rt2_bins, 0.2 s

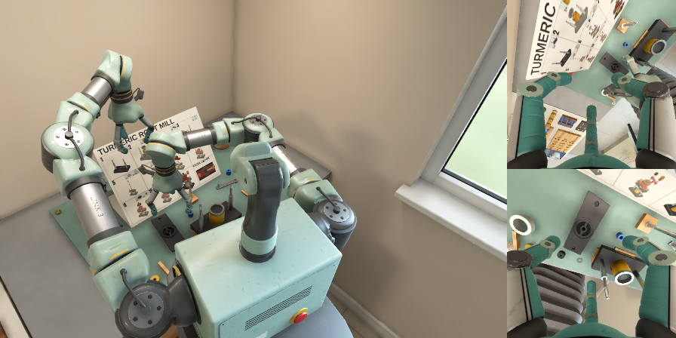R 471 41 158, 0 -1 -100, 13 -99 1, 102, tips 0 -59 146, 51 29 147, -51 30 147. L 602 100 342, 0 0 -100, -25 -97 0, 68, tips 0 42 146, 36 -21 147, -36 -21 146. Base. Camera -275 223 986, 62 -41 -67, -50 -86 6

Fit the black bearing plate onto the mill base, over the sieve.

0 128 133 94 128 128 128 71 128 128 128 128 128 128 128 128 128 128 128 128 128 128 128 133 128 128 128 128 128 128 128 128 128 128 128 128
